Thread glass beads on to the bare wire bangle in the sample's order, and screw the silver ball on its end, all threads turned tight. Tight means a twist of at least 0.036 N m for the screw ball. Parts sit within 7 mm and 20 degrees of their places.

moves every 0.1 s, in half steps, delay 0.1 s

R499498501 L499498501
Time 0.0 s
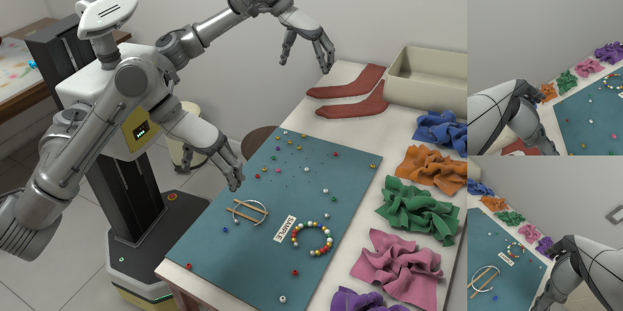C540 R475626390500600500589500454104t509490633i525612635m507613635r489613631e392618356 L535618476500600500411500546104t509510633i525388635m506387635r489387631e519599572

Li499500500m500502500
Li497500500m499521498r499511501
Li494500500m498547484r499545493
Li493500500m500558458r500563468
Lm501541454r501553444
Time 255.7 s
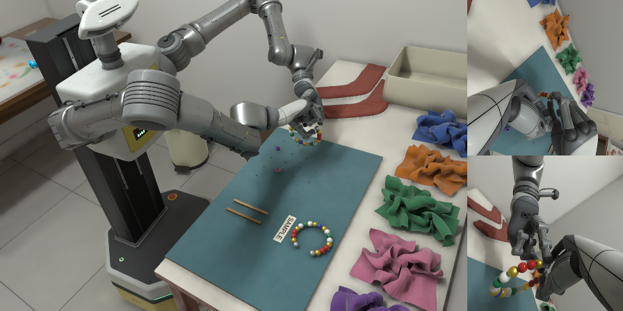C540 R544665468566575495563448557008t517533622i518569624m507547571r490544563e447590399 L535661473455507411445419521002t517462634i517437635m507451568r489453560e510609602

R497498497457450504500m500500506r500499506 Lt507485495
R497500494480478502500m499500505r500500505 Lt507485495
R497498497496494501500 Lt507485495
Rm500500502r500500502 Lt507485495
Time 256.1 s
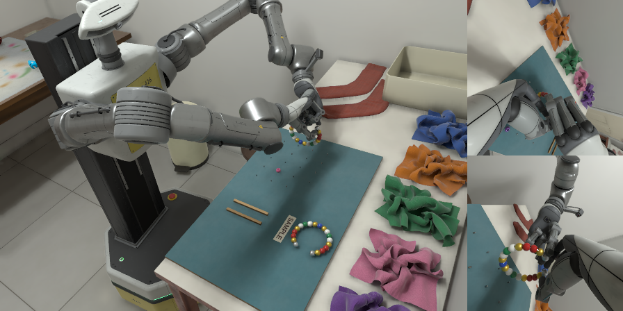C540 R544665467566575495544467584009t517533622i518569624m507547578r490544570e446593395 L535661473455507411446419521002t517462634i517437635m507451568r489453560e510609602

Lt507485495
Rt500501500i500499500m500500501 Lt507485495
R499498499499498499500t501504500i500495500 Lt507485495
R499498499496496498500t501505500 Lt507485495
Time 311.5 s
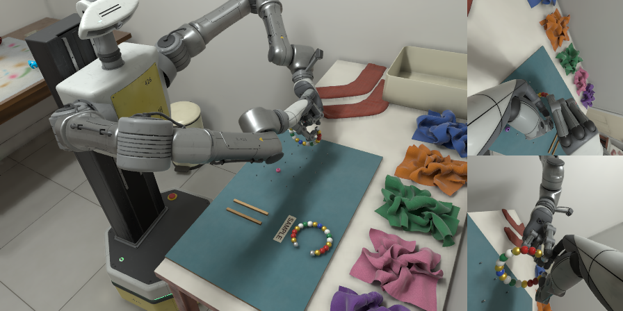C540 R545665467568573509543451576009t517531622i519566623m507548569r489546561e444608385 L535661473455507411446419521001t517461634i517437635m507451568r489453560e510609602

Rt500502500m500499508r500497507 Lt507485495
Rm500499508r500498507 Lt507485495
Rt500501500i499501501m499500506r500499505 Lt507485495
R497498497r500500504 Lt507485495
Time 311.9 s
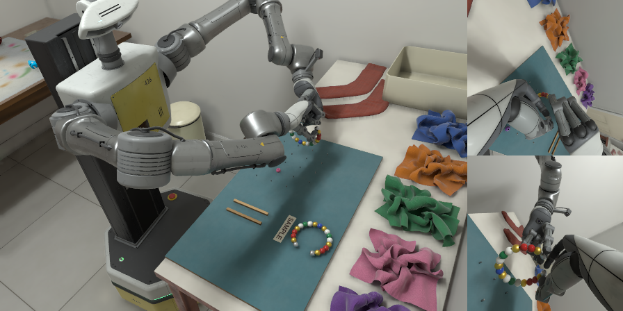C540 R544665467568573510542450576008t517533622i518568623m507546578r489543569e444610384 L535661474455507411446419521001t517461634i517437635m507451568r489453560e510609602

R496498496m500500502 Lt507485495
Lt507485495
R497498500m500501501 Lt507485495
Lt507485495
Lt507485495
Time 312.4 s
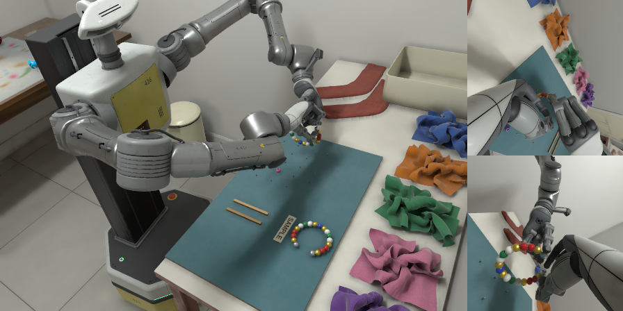C540 R544665467568573510542450576009t517533622i518569624m507547580r489543571e444610384 L535661473455507411446419521001t517461634i517437635m507451568r489453560e510609602

Ri500499499 Lt507485495
R496498498501500501500t501504500i501495499 Lt507485495
R496498498503500503500i501495500 Lt507485495
R497498500501500504500t501505500 Lt507485495
R497498500t501504500i500495500 Lt507485495
R497498500500500500500t500501500i500499500 Lt507485495
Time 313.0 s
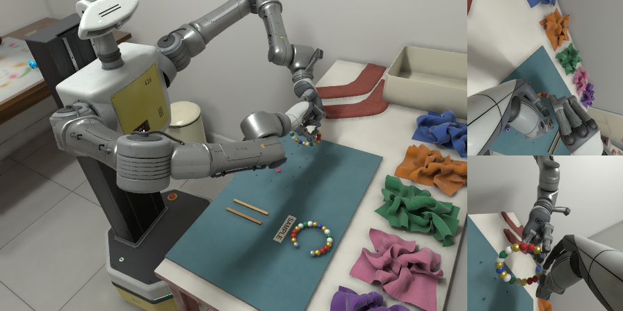C540 R544665467566574510543451575003t517537622i519565624m507547580r489543571e444611384 L535661473455507411446419521001t517461634i517437635m507451568r489453560e510609602

Rt500503499i500496498 Lt507485495
R497498500506510500500t500507497i501492496m500500497r500500497 Lt507485495
R497498503514522504500t501511496i502488494 Lt507485495
R497498503517528504500t501511496m500500497r500500497 Lt507485495
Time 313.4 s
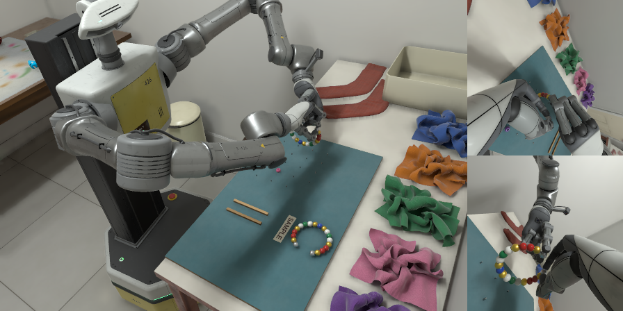C540 R544665467566574510547449572001t518538622i519563623m507547578r489544570e445606386 L535661473455507411446419521001t517461634i517437635m507451568r489453560e510609602

R496498501517532504500t501512496m500500497r500500497e514450542 Lt507485495
R496498498518534502500t501512496m500500497r500500497 Lt507485495
R496498498518534502500t501512496i502491496m500500497r500500497e517468539 Lt507485495
R496500498513524502500t501512496m500500497r500501497 Lt507485495
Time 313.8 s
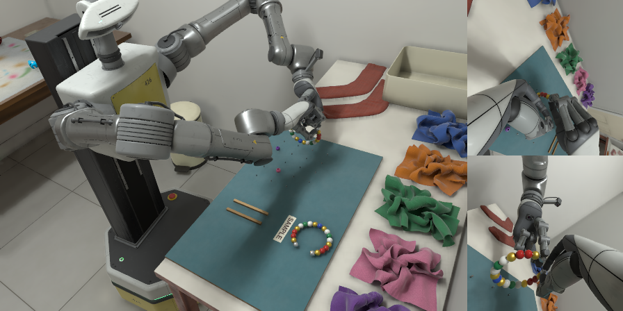C540 R544665467566575505562442552000t518538622i519561623m507547574r489544566e447597394 L535661474455507411446419521001t517461634i517437635m507451568r489453560e510609602

Rt501511496m500500497r500501497 Lt507485495
Rt501511496m500500497r500501497 Lt507485495
Rt501511496m500500497 Lt507485495
Rt501511496m500501497r500501498 Lt507485495
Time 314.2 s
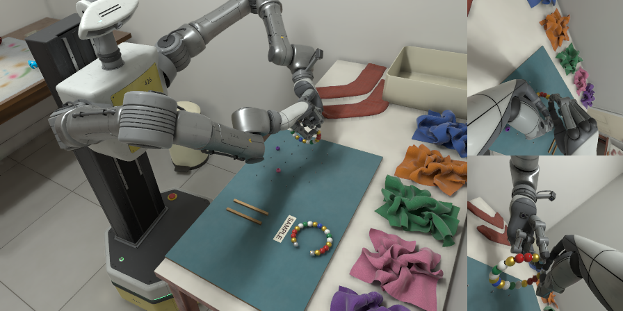C540 R544665466566575503567440545000t518538622i520562623m507547570r489545562e448596395 L535661473455507411446419521001t517461634i517437635m507451568r489453560e510609602

Rt501511496 Lt507485495
Rt501511496r500502499 Lt507485495
R499498501t501511496 Lt507485495
Rt501511496 Lt507485495
Rt501511496 Lt507485495
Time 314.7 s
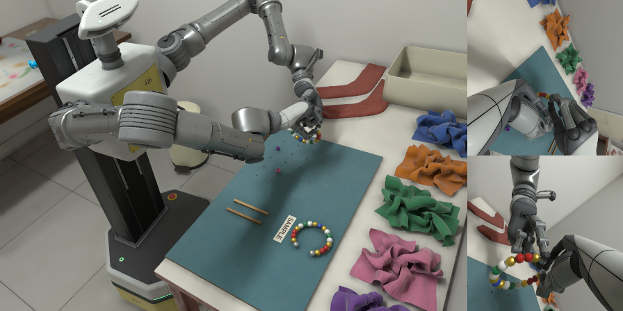C540 R544665467566575503566440545000t518538622i520562623m507548568r489547560e448596396 L535661474455507411446419521001t517461634i517437635m507451568r489453560e510609602

Rt501511496 Lt507485495
Lt507485495
R497498500503504500500 Lt507485495
R497498500508512500500 Lt507485495
R496498501511520501500 Lt507485495
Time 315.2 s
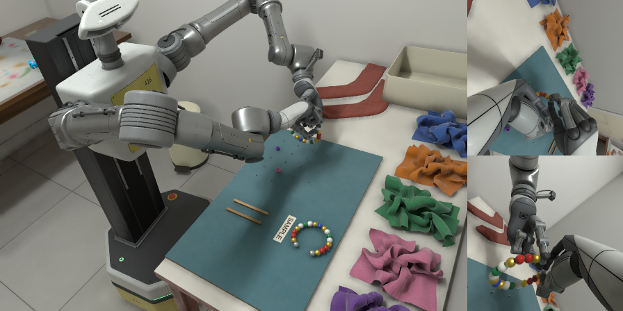C540 R544665467565576503568440541000t518538622i520562623m507548568r489547560e448596396 L535661473455507411445419521001t517461634i517437635m507451568r489453560e510609602

R496498501513524502500e514494525 Lt507485495
R497498500511522501500t501510497i501493497 Lt507485495
Rt501506498i500497499m500500501r500499501 Lt507485495
R499498499501506499500t500504498i499498499m500499503r500498503 Lt507485495
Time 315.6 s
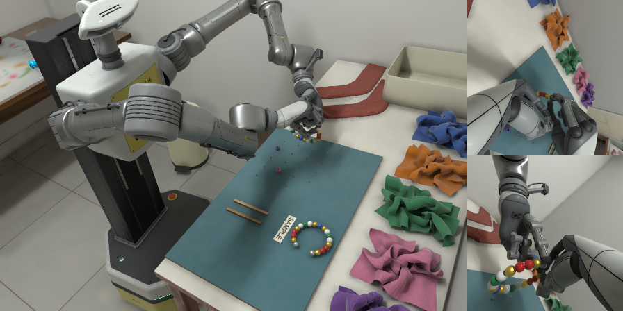C540 R544665467565576499573438527000t518539622i520562623m507548568r489547560e450594400 L535661474455507411445419521001t517461634i517437635m507451568r489453560e510609602

Rm500499504r500498503 Lt507485495
Rm500499504r500499503 Lt507485495
R499498501503502500500r500500502 Lt507485495
R499498501508514500500t501505499i501496499e511500515 Lt507485495
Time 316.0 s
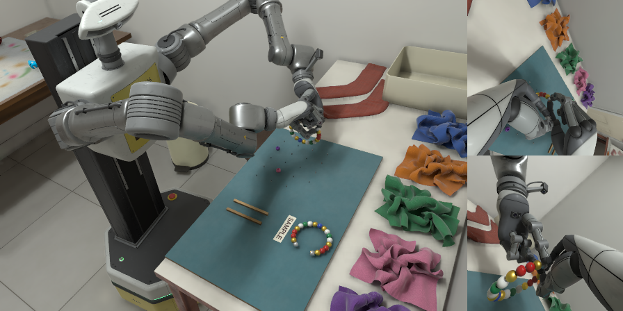C540 R544665467565576499574437526000t518538621i519562623m507547573r489545564e450594400 L535661473455507411446419521001t517461634i517437635m507451568r489453560e510609602

R497500500511520501500t501506499 Lt507485495
R497500500508514500500t501507498i501495498m500501499 Lt507485495
R497498500503506500500t501508497i501494497r500500499 Lt507486495
Rt501509497i501493497m500501498r500500498 Lt507486495i503517493
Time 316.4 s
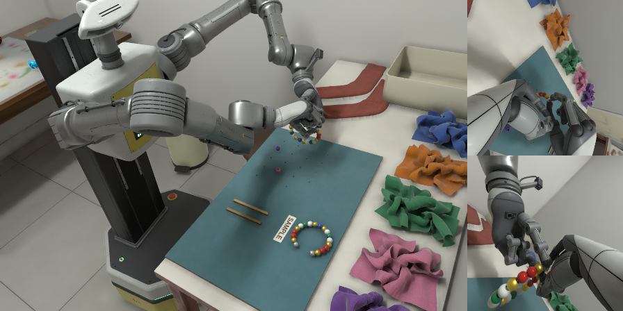C540 R544665467564576497576437515000t518539622i519561623m507548572r489545565e452594402 L535661474455507411446419521001t517461634i517437635m507451568r489453560e510609602

Rt501510497i501493497 Lt507485495
R499498499501504499500t501510496i501492497m500500498r500501498 Lt507485495
R499500499507514499500t501511496m500500498 Lt507485495
R497500500511520501500t501512495i501491496r500501498e513504520 Lt507485495
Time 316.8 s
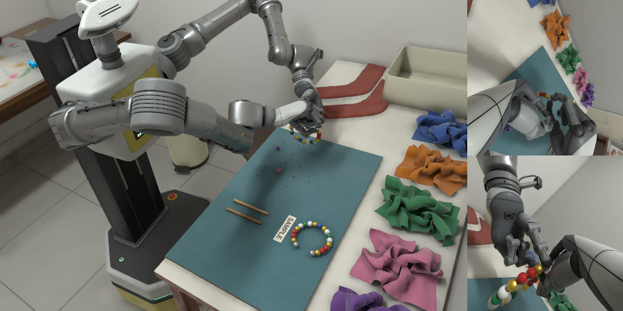C540 R544665467565576496576436511000t518539622i519561623m507548570r489546562e453594403 L535661473455507411445419521001t517461634i517437635m507451568r489453560e510609602

R499500501508514500500 Lt507485496
R499498501 Lt507485495
Rt501512495m500501499 Lt507485495
Lt507485495
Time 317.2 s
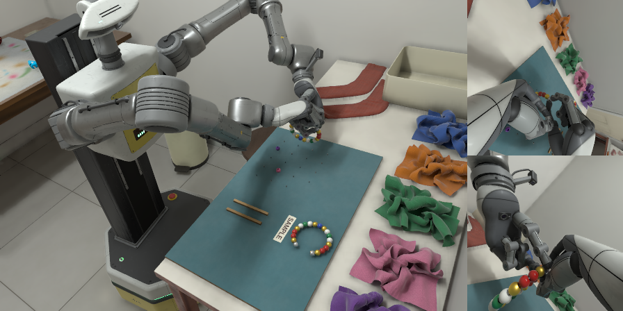C540 R544665467564577495577436504000t518539622i519561623m507548569r489546561e454594405 L535661474455507411445419521001t517461634i517437635m507451568r489453560e510609602

Rt501508497i501494498m500500499 Lt507485495
Rt500502500i500499500m500499501 Lt507485495
Rt500499500i500501500 Lt507485495
Lt507486495
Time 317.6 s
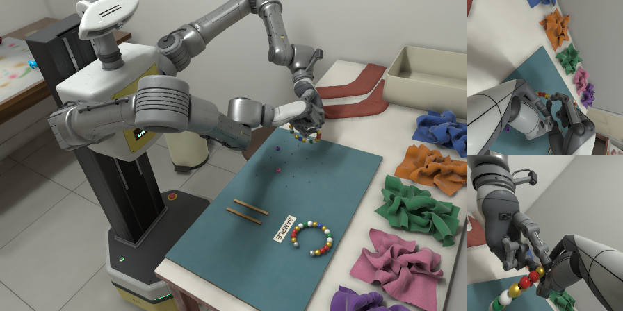C540 R544665467564577495577436504001t518538622i519561623m507548569r489546561e454594405 L535661474455507411446419521001t517461634i517437635m507451568r489453560e510609602

Rt500499500i500501500 Lt507486495
Rt500499500i500501500 Lt507485495
Rt499496500i499504500 Lt507485495
Rt499495500i499506500m500499504r500499504 Lt507486495
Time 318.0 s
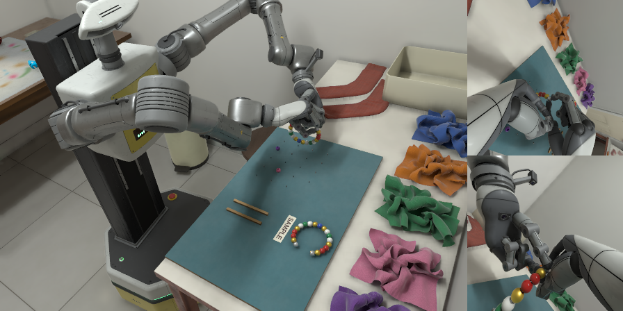C540 R544665467564577495577436504003t517536622i519563623m507548569r489546561e454594405 L535661473455507411446419521001t517461634i517437635m507451568r489453560e510609602

Rt499495500m500500506r500498507 Lt507485495
Rt500498500m500499508r500497507 Lt507485495
Ri500501501m500500506r500499505 Lt507485495
Rt500501500m500499504r500500504 Lt507485495
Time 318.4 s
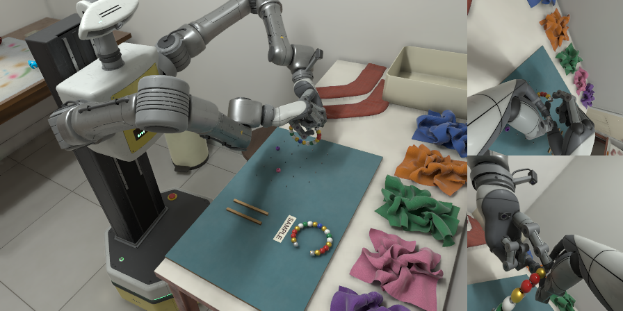C540 R544665467564577495577436504009t517532622i518569623m507547577r489543568e454594405 L535661473455507411446419521001t517461634i517437635m507451568r489453560e510609602

R494496500m500500502r500500503 Lt507485495
R489488499m500500502 Lt507485495
R482480501 Lt507485495
R479476500 Lt507485495
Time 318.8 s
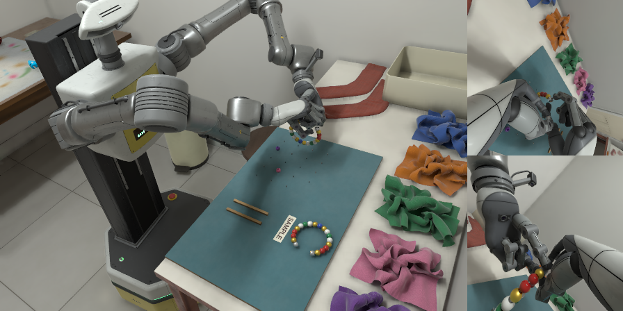C540 R542664467564577495577436504009t517533622i518569624m507547580r489543571e453593405 L535661473455507411446419521001t517461634i517437635m507451568r489453560e510609602

R480478502 Lt507485495
R487486501e496488501 Lt507485495
R494494500 Lt507485495
Lt507485495
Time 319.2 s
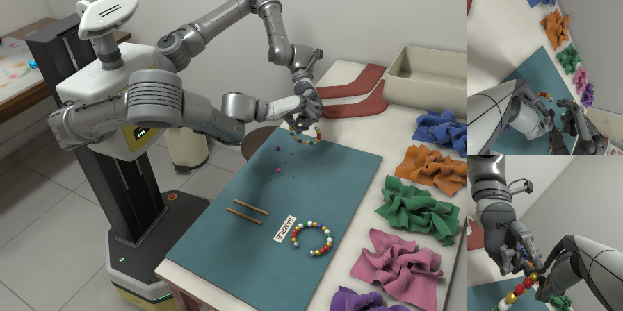C540 R540661467564577495577436504009t517533622i518569624m507547580r489543571e451590405 L535661474455507411446419521001t517461634i517437635m507451568r489453560e510609602

Lt507485495
R496496496 Lt507485495
R490494483500496506500 Lt507485495
R483490467499492514500 Lt507485495
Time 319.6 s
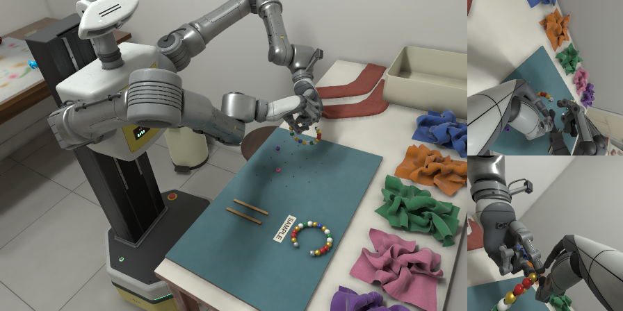C540 R539661466563578495578437504009t517533622i518569624m507547580r489543571e450589403 L535661474455507411446419521001t517461634i517437635m507451568r489453560e510609602

R477486448498488521500e445466458 Lt507485495
R473486443496488522500 Lt507485495
R481490464498492515500 Lt507485495e504524504
Lt507485495e505542512
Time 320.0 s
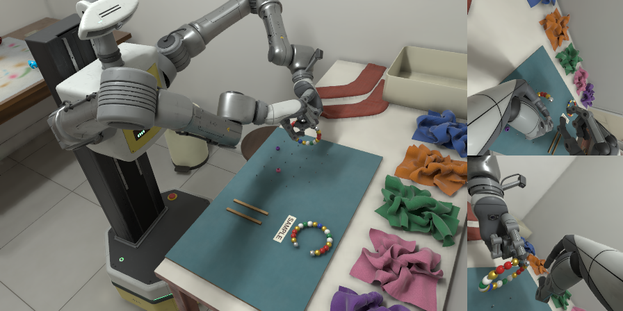C540 R535659456552585498585448512009t517533622i518569624m507547580r489543571e439583395 L534660473455507411445419521001t517461634i517437635m507451568r489453560e510610603

Lt507485495e506552513
Lt507485495e507552510
Lt507485495e505552509
L494498497t507485495e505554506
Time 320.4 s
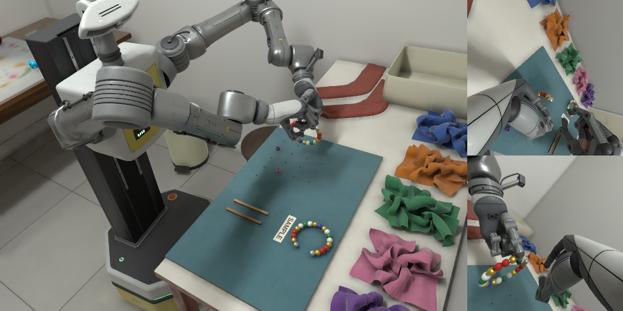C540 R535659457552586498585449512009t517533622i518569624m507547580r489543571e439583395 L535661474455507411445419521001t517461634i517437635m507451568r489453560e511620606

L494498497497500500500t507485495e504558507
R496498496 Lt507485495e504560504
R478492464500496508500 L492498491500502500500t507485495
R457486426498490518500e429474451 L484496479504506499500t507485495
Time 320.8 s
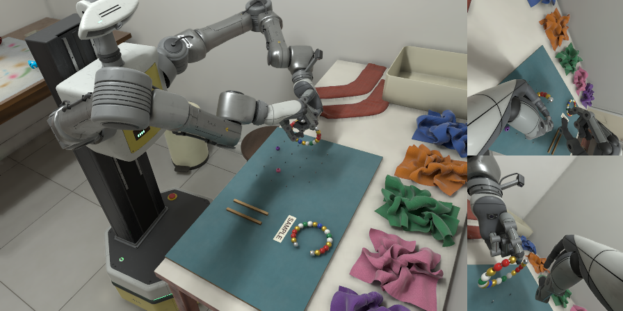C540 R534659454550587498586451513009t517533622i518569624m507547580r489543571e436582393 L534661473454507411446419522001t517461634i517437635m507451568r489453560e511630607

R442480404498490521500e409470445 L472494466506510497500t507485495e521512470
R437480403498490518500e405476449 L467496457507512496500t507485495
R439482406499492517500e406480456 L463498450509514495500t507485495
R439484406498492515500e408480464 L458498441512516495500t507485495
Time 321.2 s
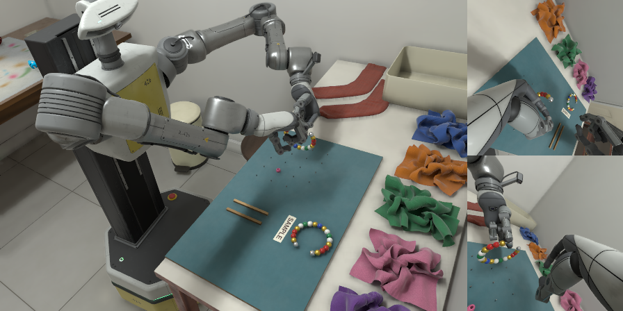C540 R521655434538592500591463520009t517533622i518569624m507547580r489543571e416577382 L528661465447513416446419522001t517461634i517437635m507451568r489453560e516632600

R439482406498492515500e411478476 L447496429514520495500t507485495
R441482408498492515500e418474488 L441498424516522494500t507485495
R451486425499494511500e441478497 L449498435513518494500t507485495
R466490447500496508500e462482502 L465496453509512495500t507485495
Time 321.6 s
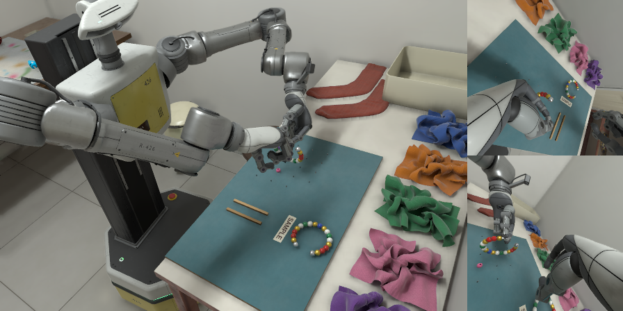C540 R509653416529596501592471525009t517533622i518569624m507547580r489543571e399573378 L517661451437523426445419521001t517461634i517437635m507451568r489453560e523631583

R475492463500498508500e476486506 L475498466506510497500t507485495
R479490468498498507500e480486505 L475496469506510497500t507485495
R478490466498498507500e477490502 L473498468506510497500t507485495i502516494
R478492464498498507500e474490502 L472496466506510497500t507485495
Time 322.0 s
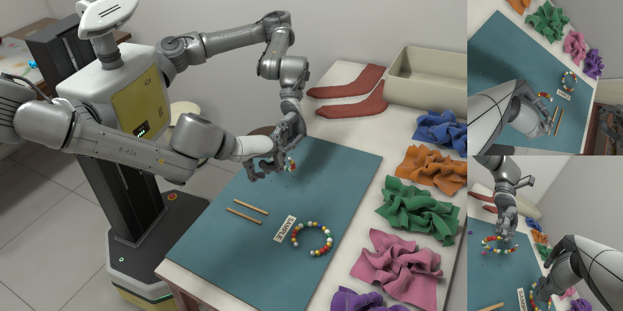C540 R504651409525597502593476527009t517533622i518569624m507547580r489543571e392570378 L511661444432528432445419522001t517461634i517437635m507451568r489453560e526630573

R475496463498498507500e478490506 L473498468507510496500t507485495
R475492463497498506500e481484512 L475498466507508496500t507485495
R475492463497498506500e485478516 L473498468506508497500t507485495
R475494463495498507500e489482515 L473498468506510497500t507485495
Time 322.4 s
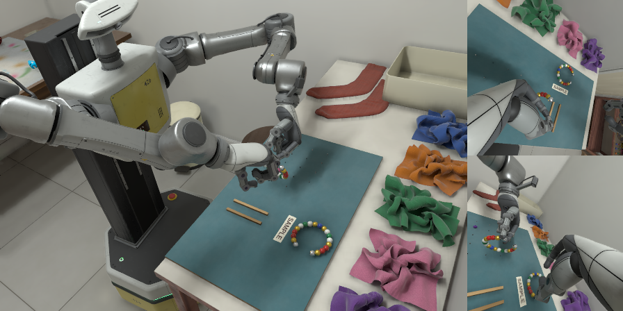C540 R499650400521598502594480529009t517533622i518569624m507547580r489543571e386568380 L506661436428532438445419522001t517461634i517437635m507451568r489453560e527629563

R467492455495496510500 L465496453510514496500t507485495
R451490434496494514500e442584431 L448498431514520495500t507485495
R438486411498492515500e434598427 L436502415517522490500t507485495
R434484403498492515500 L433508417521520484500t507485495
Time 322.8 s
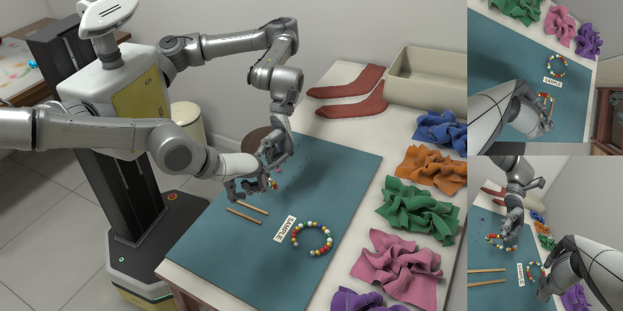C540 R490648387513599501594487532009t517533622i518569624m507547580r489543571e375580370 L496662424422540452445419521001t517461634i517437635m507451568r489453560e527626544

R439482412498492515500 L445516439521514476500t507485495
R446482422498492515500 L459524467520508471500t507485495
R455484433498492513500 L470530484518502470500t507485495
R464488446497494511500 L474532489517500468500t507485495
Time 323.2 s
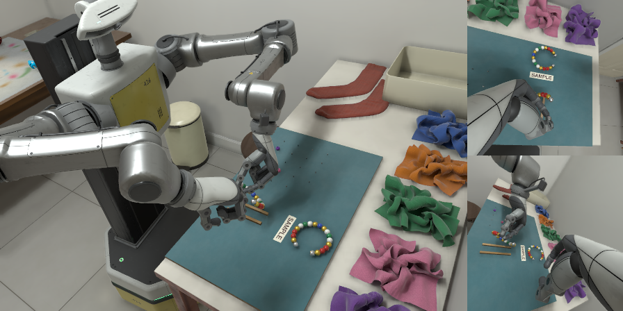C540 R478645369504600501592496538009t517533622i518569624m507547580r489543571e367588366 L487668415429561465432428514001t517461634i517437635m507451568r489453560e522619525

R476492465498498510500e506498500 L476530489517500465500t507485495
L478528490517500465500t507485495
R497496500499500501500 L478524493517500465500t507485495
L478524493517500465500t507485495e459466434
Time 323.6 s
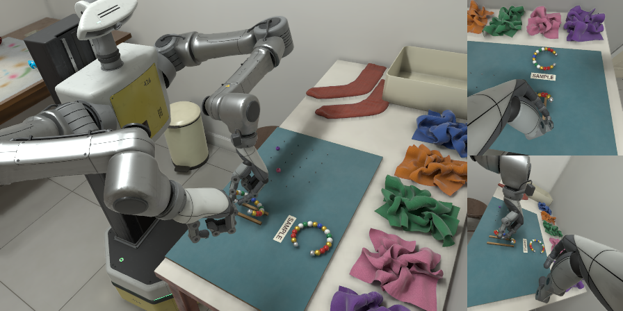C540 R475645364500600500592500539009t517533622i518569624m507547580r489543571e366588366 L483675413446580474416446506001t517461634i517437635m507451568r489453560e516612513

L480522493517500465500t507485495
L482522492516500467500t507485495
L485520495517500468500t507485495
L487520495517500468500t507485495
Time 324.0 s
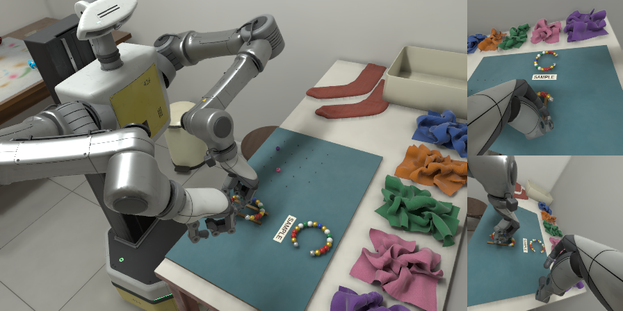C540 R475645364500600500592500539009t517533622i518569624m507547580r489543571e366588366 L480681411467593485406467501001t517461634i517437635m507451568r489453560e507606500

L487520495516500470500t507485495
L487520498513500472500t507485495
L490516498511500476500t507485495
L493514498509500481500t507485495
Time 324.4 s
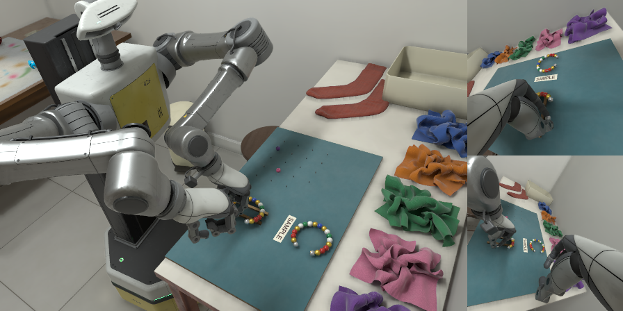C540 R475645364500600500592500539009t517533622i518569624m507547580r489543571e367588366 L479686411486599495401486498001t517461634i517437635m507451568r489453560e498605490

L494510500508500485500t507485495
L496508501508500488500t507485495
L496504501503500492500t507485495
Lt507485495
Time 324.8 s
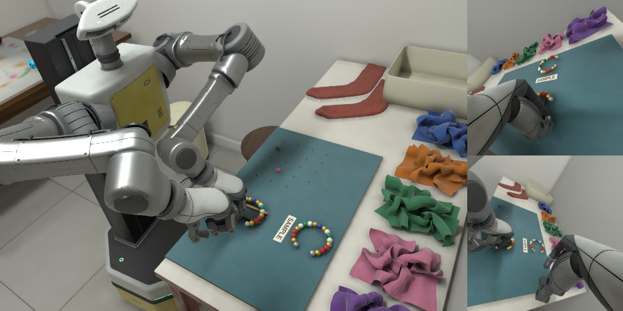C540 R475645364500600500592500539009t517533622i518569624m507547580r489543571e367588366 L478688410496600500400496498001t517461634i517437635m507451568r489453560e493605485

Lt507485495
Lt507485495
Lt507485495
Lt507485495
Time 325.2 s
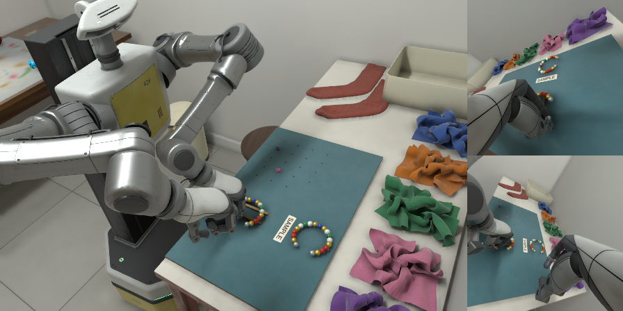C540 R475645364500600500592500539009t517533622i518569624m507547580r489543571e367588366 L478688410496600500400496498001t517461634i517437635m507451568r489453560e493605485

R500498503 Lt507485495
R501498504 L500498506t507485495
Lt507485495
L501498504t507485495
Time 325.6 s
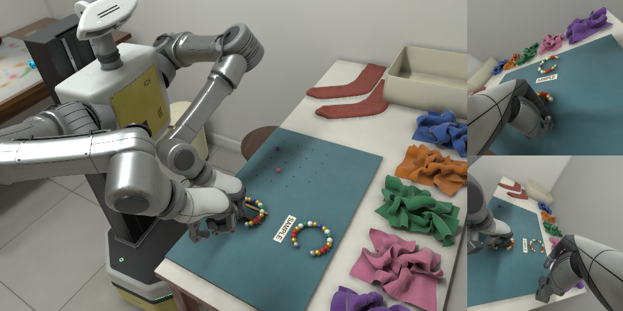C540 R475645365500600500592500539009t517533622i518569624m507547580r489543571e367588366 L478688411496600500400496498001t517461634i517437635m507451568r489453560e493605485

Lt507485495
Lt507485495
Lt506485495i502515494
Lt503493498i501507498
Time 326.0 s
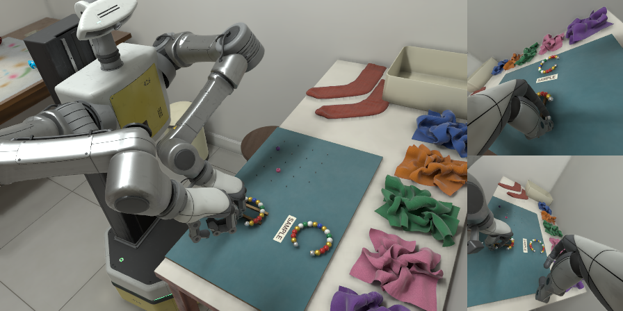C540 R475645365500600500592500539009t517533622i518569624m507547580r489543571e367588366 L479688411496600500400496498001t517461634i517437635m507451568r489453560e493605485

Lt500501500i500500501
Li500499500
hold
Lt500500499i500499499
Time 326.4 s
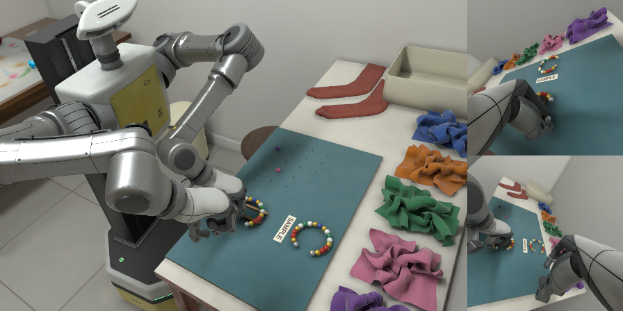C540 R475645365500600500592500539009t517533622i518569624m507547580r489543571e367588366 L479688411496600500400496498004t516463634i517435635m507451568r489453560e493605485

Lt500501500i500499500
Lt499506500i499495500m500500501r500501501
Li499495500m500502504r500502505
Lm500502508r500503507
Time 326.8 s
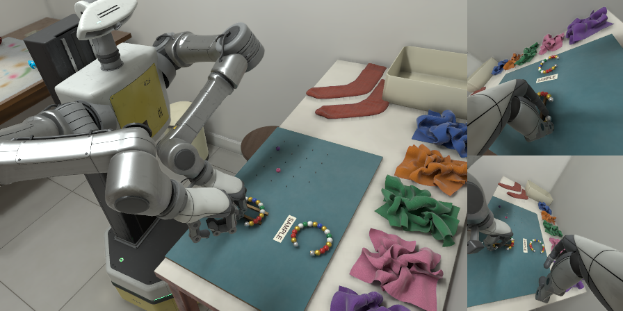C540 R475645365500600500592500539009t517533622i518569624m507547580r489543571e367588366 L479688411496600500400496498011t516468634i516431635m507451569r489454562e493605485

Lt500501500m500501505r500502507
L500490503m500502505r500501505
L500474503m500501504r500500504
L498452504e493470507
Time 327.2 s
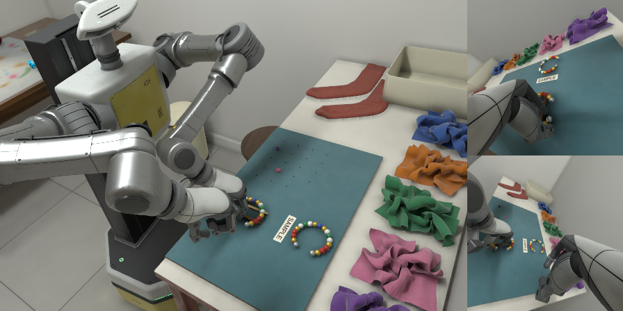C540 R475645365500600500592500539009t517533622i518569624m507547580r489543571e367588366 L479686411496600500400496498011t515469634i516429635m507454576r489456570e493603486

L497434508m500500502
L495416515m499499502
L495404524
L493400528
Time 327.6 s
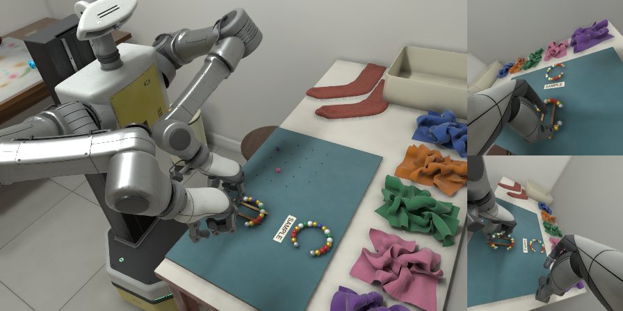C540 R475645365500600500592500539009t517533622i518569624m507547580r489543571e367588366 L478670413496600499400496498011t515469634i516429635m507454579r489456571e493593491

L493404528m500499501
L495418524m500499501
L496436520e491464519
L498460513
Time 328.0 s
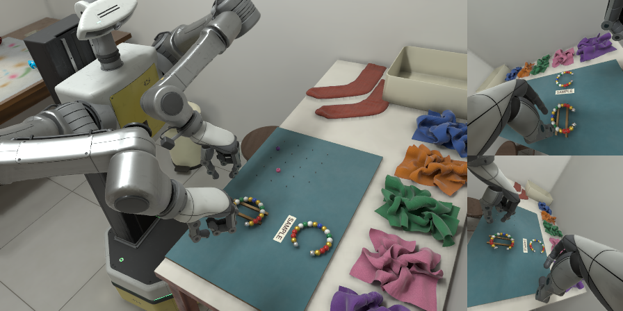C540 R475645365500600500592500539009t517533622i518569624m507547580r489543571e367588366 L477653418496600499400496498012t515469634i516429635m507453580r489456571e492583497

L498482507
hold
hold
hold
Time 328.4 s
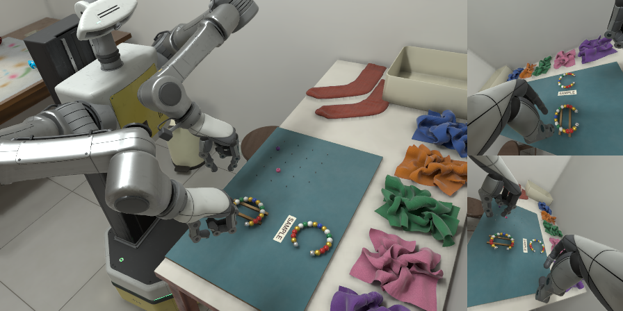C540 R475645365500600500592500539009t517533622i518569624m507547580r489543571e367588366 L477650418496600500400496498012t515469634i516429635m507453580r489456571e491582498

hold
hold
hold
hold
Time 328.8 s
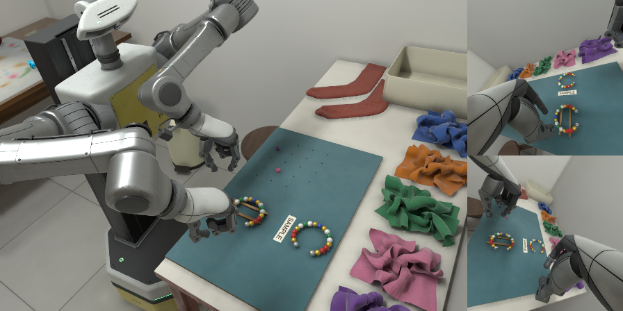C540 R475645365500600500592500539009t517533622i518569624m507547580r489543571e367588366 L477650418496600500400496498012t515469634i516429635m507453580r489456571e491582498

hold
hold
hold
hold
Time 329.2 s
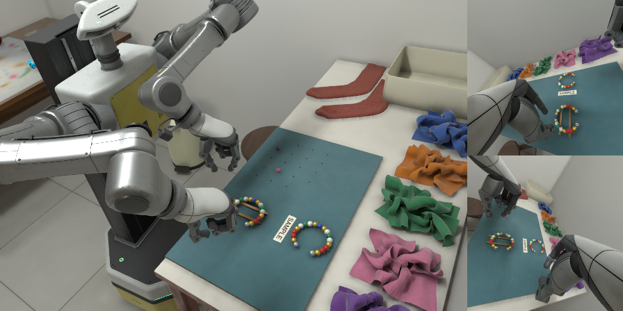C540 R475645365500600500592500539009t517533622i518569624m507547580r489543571e367588366 L477651418496600500400496498012t515469634i516429635m507453580r489456571e491582498

done
